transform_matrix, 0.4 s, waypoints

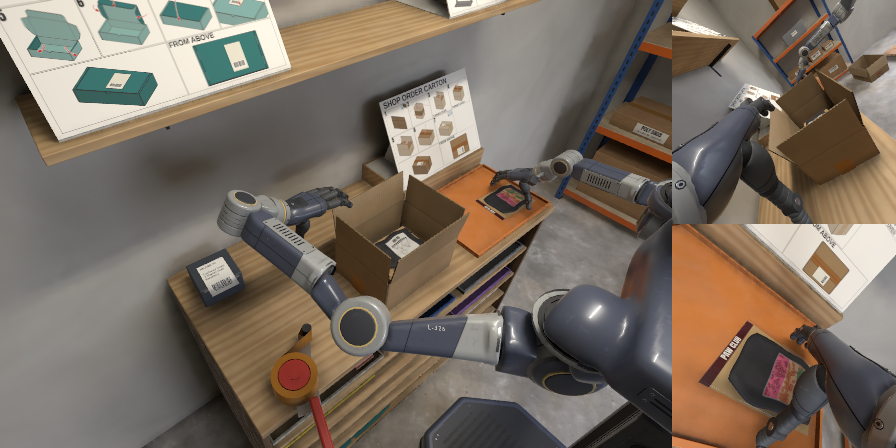R 508 -483 34, 2 -1 -100, 100 -9 2, 96, tips 15 -29 114, 21 122 113, 4 123 115, -13 123 111, -29 119 90. L 587 269 283, 0 -37 -93, 0 93 -37, 96, tips 15 36 106, 21 -129 107, 4 -130 108, -12 -131 104, -31 -125 83. Base. Camera 74 648 932, 55 -45 -70, -63 -78 0
right matrix: 0.087 0.996 0.019 0.508 0.996 -0.087 -0.007 -0.483 -0.005 0.019 -1.000 0.034; gripper: 0.096; thumb: 0.015 -0.029 0.114; index: 0.021 0.122 0.113; middle: 0.004 0.123 0.115; ring: -0.013 0.123 0.111; little: -0.029 0.119 0.090
left matrix: -1.000 0.000 -0.002 0.587 0.000 0.928 -0.372 0.269 0.002 -0.372 -0.928 0.283; gripper: 0.096; thumb: 0.015 0.036 0.106; index: 0.021 -0.129 0.107; middle: 0.004 -0.130 0.108; ring: -0.012 -0.131 0.104; little: -0.031 -0.125 0.083
base: 0.000 0.000 0.000

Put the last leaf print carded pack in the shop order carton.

right matrix: 0.078 0.997 0.018 0.516 0.997 -0.078 -0.006 -0.483 -0.005 0.018 -1.000 0.008; thumb: 0.015 -0.029 0.113; index: 0.021 0.122 0.114
left matrix: -1.000 0.000 -0.001 0.587 0.000 0.928 -0.374 0.269 0.001 -0.374 -0.928 0.283; middle: 0.004 -0.131 0.108; ring: -0.013 -0.132 0.105
